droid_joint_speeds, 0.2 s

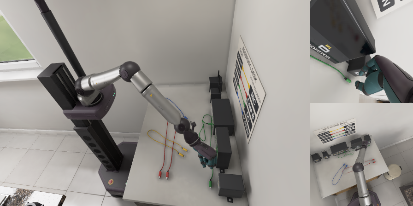R joints 9 71 -21 60 -26 6 21, 742 -295 99, 1 -43 -90, 97 -20 11, 8, tips 15 30 124, 15 62 125, 6 44 75, -10 40 66, -22 39 60. Torso joints 807. Base. Camera 695 -692 911, -24 70 -68, 97 16 -18

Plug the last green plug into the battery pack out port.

[0.11, 0.19, 0.03, -0.14, -0.11, -0.22, -0.15, 0.92, 0.000, 0.000, 0.000, 0.000, 0.000, 0.000, 0.000, 0.000, 0.000, 0.000, 0.000, 0.000, 0.000, 0.000, 0.000, 0.000, 0.000, 0.000, 0.00]
